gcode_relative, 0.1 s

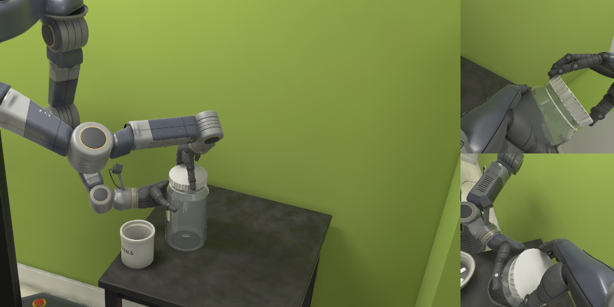R 475 152 967, 0 0 -100, -62 79 0, 96, tips 15 -11 123, 22 105 124, 4 105 125, -13 102 122, -28 99 105. L 473 153 884, 99 -17 1, -17 -99 0, 96, tips 16 11 122, 22 -112 120, 5 -112 121, -11 -113 118, -28 -109 99. Camera 1005 -1248 1934, -24 82 -51, 94 32 7

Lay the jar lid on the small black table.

T1 G91 G1 X-0.2 Y0.0 Z3.3 A0.0 B0.0 C0.0 S86.5
T2 G91 G1 X0.0 Y0.0 Z0.0 A0.0 B0.0 C0.0 S92.9
